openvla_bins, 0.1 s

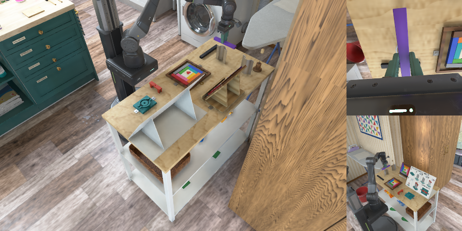R 315 -468 1576, 4 63 78, -68 58 -44, 21. Base. Camera 1949, -4 -63 -78

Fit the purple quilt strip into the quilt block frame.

113 138 131 128 128 128 34 128 128 128
